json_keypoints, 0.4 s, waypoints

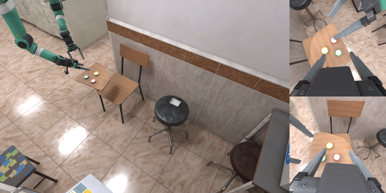R 206 -39 882, 40 55 -73, 81 -59 1, 80. L 122 36 887, 30 -28 -91, -68 -73 0, 80. Base. Camera 884 -1078 1880, -9 61 -79, 99 13 -2
{"right": {"points": [157.4, -105.5, 969.9, 165.3, -10.0, 882.0, 246.3, -68.6, 882.5]}, "left": {"points": [86.5, 69.3, 996.9, 88.3, -0.9, 887.5, 156.6, 72.1, 887.4]}, "base": [0.0, 0.0, 0.000]}

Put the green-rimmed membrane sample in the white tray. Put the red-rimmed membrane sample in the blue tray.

{"right": {"points": [157.4, -105.5, 860.9, 165.2, -10.2, 772.9, 246.2, -68.7, 773.4]}, "left": {"points": [86.7, 69.3, 888.2, 88.5, -1.0, 778.8, 156.8, 72.1, 778.8]}, "base": [-0.2, 0.0, 0.000]}
